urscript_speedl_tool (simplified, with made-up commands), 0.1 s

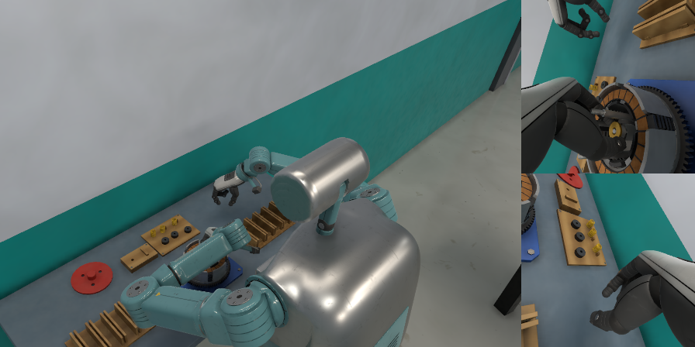R -31 1048 1161, 1 100 9, -100 0 5, 14, tips 15 26 125, 16 67 125, 6 43 74. L -71 1062 929, -32 94 -9, 30 1 -95, 12, tips 15 -27 124, 15 -64 126, 6 -44 70. Base. Camera 1142, 5 62 79, 100 -9 0

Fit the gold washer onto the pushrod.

right: speedl(in_tool([0.000, 0.000, 0.000, 0.00, 0.00, 0.00]), a=5)
right: rq_move(217)
right: set_thumb([0.000, 0.000, 0.000])
right: set_index([0.000, 0.000, 0.000])
right: set_middle([0.000, 0.000, 0.000])
left: speedl(in_tool([0.000, 0.000, 0.000, 0.00, 0.00, 0.00]), a=5)
left: rq_move(224)
left: set_thumb([0.000, 0.015, 0.000])
left: set_index([-0.004, -0.011, 0.000])
left: set_middle([0.000, 0.000, 0.000])
set_base([0.000, 0.000, 0.00])
